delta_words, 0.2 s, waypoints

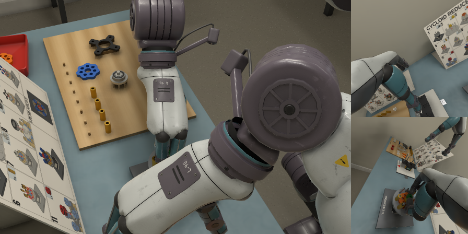R -5 642 526, -1 100 -6, 3 -6 -100, 5, tips 25 39 133, 27 73 135, 8 56 79. L -11 492 268, 0 100 0, 93 0 37, 119, tips 22 14 152, 30 -130 154, 6 -130 154. Camera 1538, 1 72 70, 100 -1 0

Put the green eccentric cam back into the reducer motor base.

R down 1 tipleft 1 close 5t501505498i501496498m500500500 L right 0
